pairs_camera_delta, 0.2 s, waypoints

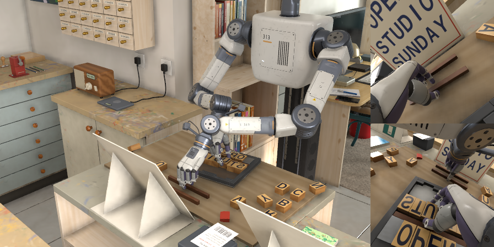R 150 138 1645, 30 93 19, -56 33 -76, 25, tips 16 19 124, 15 73 125, 6 45 62, -10 42 56, -22 42 51. L 9 212 1522, 2 92 39, 70 -29 66, 10, tips 15 -29 125, 16 -65 125, 6 -44 75, -10 -40 66, -21 -39 60. Base. Camera 825, -2 -92 -39

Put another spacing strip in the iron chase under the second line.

R: position x=+1 y=+2 z=+1 rotation rx=+0.1 ry=-0.2 rz=+0.3 grip=-16 thumb thumb_x=+1 thumb_y=+13 thumb_z=-3 index index_x=+1 index_y=-14 index_z=-3 middle middle_x=+0 middle_y=+0 middle_z=+0 ring ring_x=+0 ring_y=+1 ring_z=+0 little little_x=+1 little_y=-1 little_z=+1 | L: position x=+0 y=+3 z=+1 rotation rx=-0.1 ry=+0.0 rz=+0.0 grip=-7 thumb thumb_x=+0 thumb_y=-6 thumb_z=+0 index index_x=+0 index_y=+4 index_z=+0 middle middle_x=+0 middle_y=+0 middle_z=+0 ring ring_x=+0 ring_y=+0 ring_z=+0 little little_x=+1 little_y=+0 little_z=-1 | base forward=+0 left=+0 turn_left=+0.0
